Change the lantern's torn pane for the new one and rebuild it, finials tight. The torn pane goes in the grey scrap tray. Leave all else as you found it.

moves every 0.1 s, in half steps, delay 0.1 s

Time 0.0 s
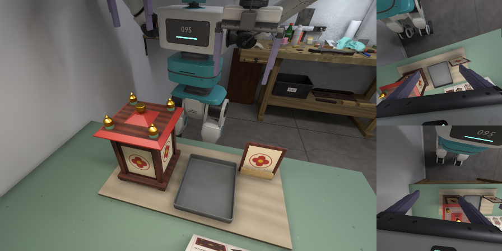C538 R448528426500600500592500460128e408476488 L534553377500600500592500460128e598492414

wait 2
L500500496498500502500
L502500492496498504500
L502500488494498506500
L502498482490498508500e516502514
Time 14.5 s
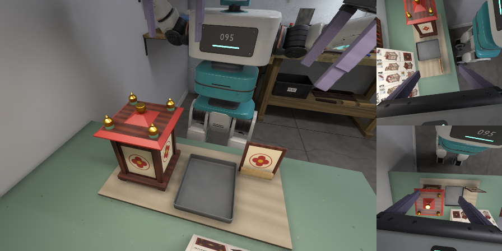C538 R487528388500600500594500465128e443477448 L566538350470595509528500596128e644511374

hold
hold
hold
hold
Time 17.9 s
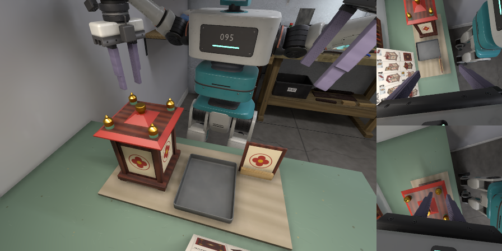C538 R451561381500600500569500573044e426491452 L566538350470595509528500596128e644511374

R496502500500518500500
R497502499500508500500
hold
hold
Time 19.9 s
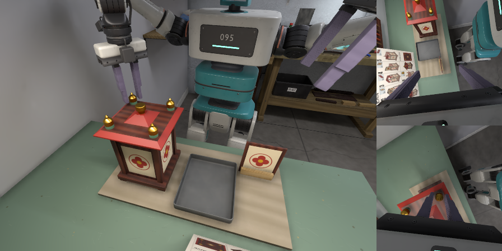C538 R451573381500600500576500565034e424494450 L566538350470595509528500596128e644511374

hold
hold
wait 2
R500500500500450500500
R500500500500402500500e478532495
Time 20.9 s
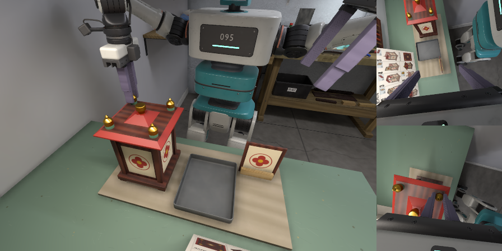C538 R451573381500600500495500600025e419502449 L566538350470595509528500596128e644511374

R500500500500382500500
R501500502500382500500
R501500502500380500500e493514497
R501500502500380500504
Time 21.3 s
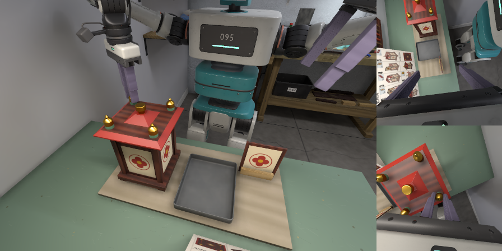C538 R451573381500600500419500559025e417506448 L566538350470595509528500596128e644511374

R501500502500382500500
R501500502500382500500
R501500502500382500500e496512498
R501500502500380500500
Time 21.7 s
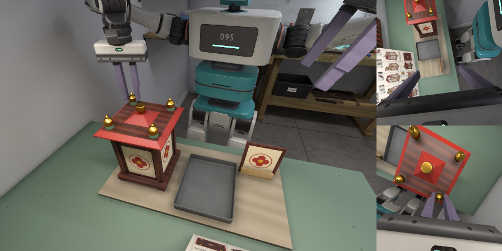C538 R451573381500600500403500474025e415510447 L566538350470595509528500596128e644511374

R500500500500380500500
R498500501500382500500e496512498
R498500501500382500500
R500500500500382500500
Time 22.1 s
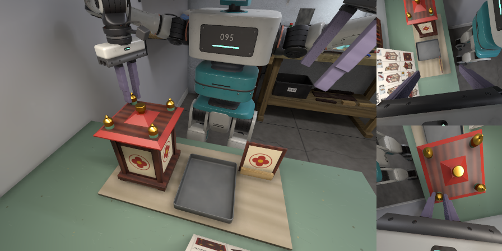C538 R451573381500600500460500408025e414513446 L566538350470595509528500596128e644511374

R500500500500382500500
R500500500500380500500e498508497
R500500500500380500500
R500500500500382500500
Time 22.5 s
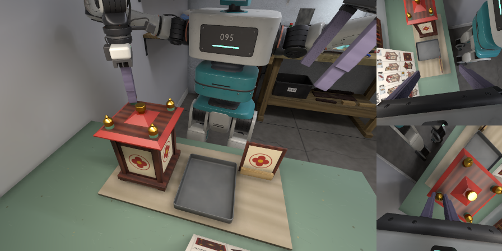C538 R451573381500600500547500412025e414516445 L566538350470595509528500596128e644510374

R500500500500382500500
R500500500500388500510e499508498
R500500500500420500508
R500500500500460500500
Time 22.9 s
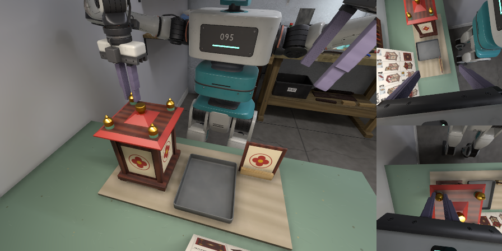C538 R451573381500600500597500475025e413518445 L566538350470595509528500596128e644511374

R500500500500514500500
R500500500500560500500
R500500500500594500500e502488503
R500500500500612500500
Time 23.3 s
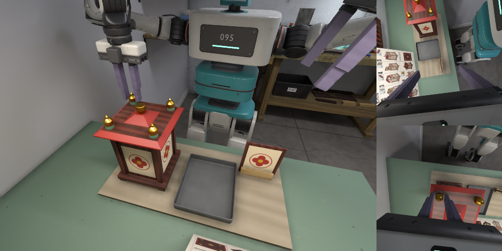C538 R451573381500600500590500456033e413517445 L566538350470595509528500596128e644511374

R500500500500618500500
R500500500500618500500e503486505
R500500500500618500500
R500498500500618500500
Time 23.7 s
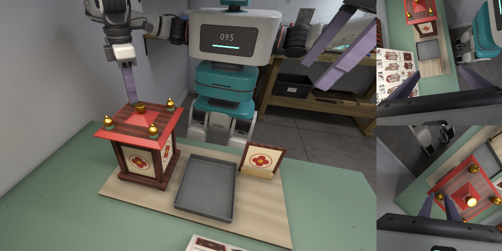C538 R451573381500600500523500403033e414514446 L566538350470595509528500596128e644511374

R500500500500618500500e503484505
R500500500498618501500
R500500500498620501500
R500500500500620500500e505486504
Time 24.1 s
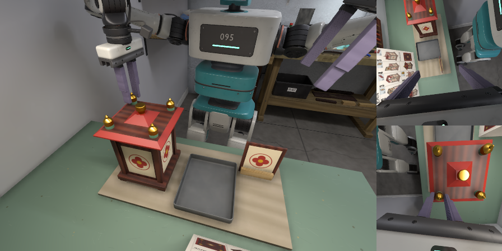C538 R451573381500600500439500421033e415512446 L566538350470595509528500596128e644511374

R500500500500618500500
R502500499500618500500
R500500500500618500500e506482506
R500500500498618501500
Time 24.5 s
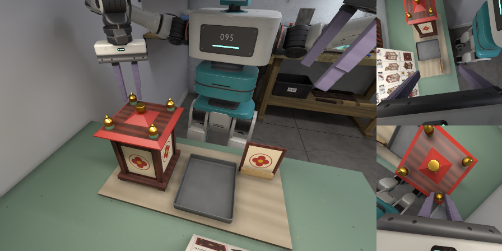C538 R451573381500600501401500487033e416509447 L566538350470595509528500596128e644511374

R500500500498618501500
R500500500500618500500e508482505
R500500500500620500500
R500500500500620500500
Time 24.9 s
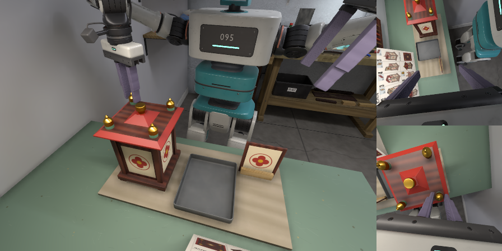C538 R451573381500600500436500577033e418504448 L566538350470595509528500596128e644511374

R500500500500618500500e510478505
R500498500500618500500
R500498500500618500500
R500500500500612500486
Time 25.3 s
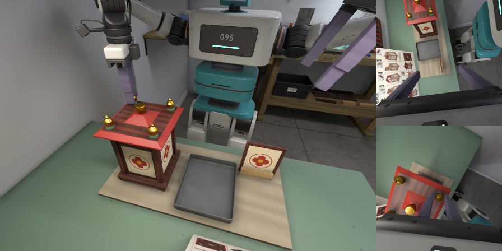C538 R451573381500600500520500598033e420500449 L566538350470595509528500596128e644511374

R500500500500580500500
R500500500500538500500
R500500500500486500500e503496501
R500500500500440500500
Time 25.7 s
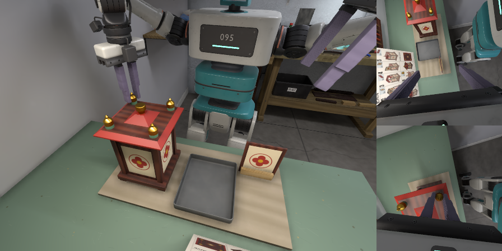C538 R451573381500600500562500578025e421498449 L566538350470595509528500596128e644511374

R500500500500406500500
R500500500500388500500
R500500500500382500500
R500500500500382500500e491516496
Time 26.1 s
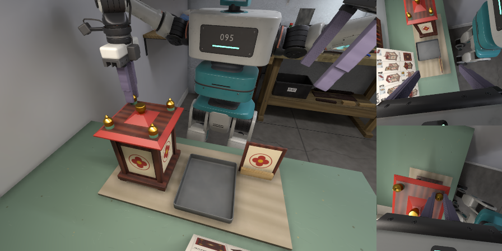C538 R451573381500600500495500600025e418503448 L566538350470595509528500596128e644511374

R500500500500382500500
R500500500500382500500
R500500500500382500500
R500500500500380500500e495514499
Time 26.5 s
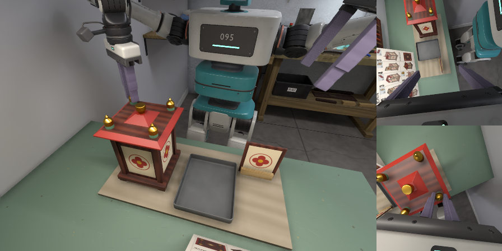C538 R451573381500600500419500559025e416507448 L566538350470595509528500596128e644511374

R500500500500380500500
R500500500500382500500
R500500500500382500500
R500500500500382500500e496512498
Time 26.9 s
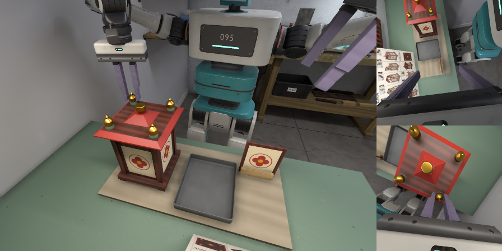C538 R451573381500600500404500474025e415511447 L566538350470595509528500596128e644511374

R500500500500382500500
R500500500500380500500
R500500500500380500500e496510498
R500500500500382500500
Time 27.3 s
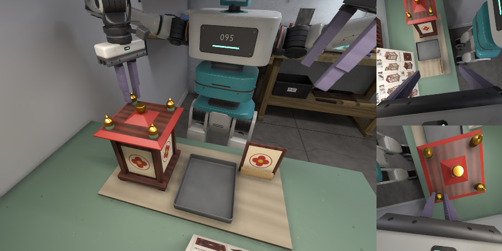C538 R451573381500600500460500408025e414513446 L566538350470595509528500596128e644511374

R500500500500382500500
R500500500500380500500
R500500500500380500500e498510497
R500500500500382500500
